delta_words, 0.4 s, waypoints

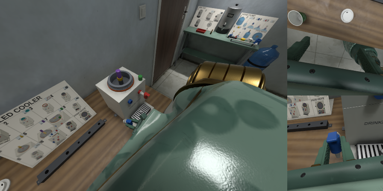R -81 534 201, -79 46 41, 46 0 89, 25. L -455 324 -247, 0 100 1, 61 0 79, 110. Base. Camera 671, 0 80 60, 100 0 0

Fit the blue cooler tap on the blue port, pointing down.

R right 80 up 60 away 43 tipaway 15 cw 10 tipleft 23 close 10 L right 0 tipaway 0 B500500500
